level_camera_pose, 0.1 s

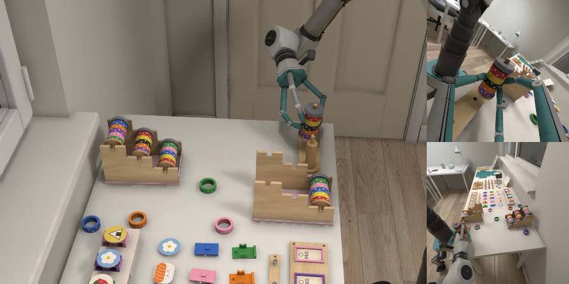R 215 1007 1280, 17 25 -95, -97 -13 -20, 31, tips 0 -32 199, 11 12 196, -12 12 196. Base. Camera 1115, -1 64 77, 100 2 0
R554752570517525405403487480031t500500500i500500500m500500500 B500500500

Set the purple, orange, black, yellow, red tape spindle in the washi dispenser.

R553745567518539410415460465017t500537488i482474489m522473487
